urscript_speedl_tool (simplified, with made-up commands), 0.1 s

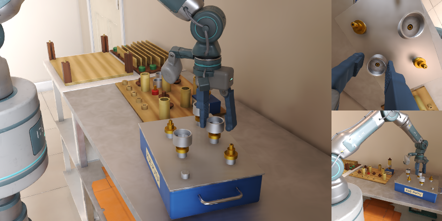R 99 429 839, 2 100 0, -87 2 49, 56. Base. Camera 572, 0 43 90, 100 1 0

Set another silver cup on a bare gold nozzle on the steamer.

speedl(in_tool([-0.003, 0.006, -0.024, 0.00, 0.00, 0.00]), a=5)
rq_move(97)
set_base([0.000, 0.000, 0.00])
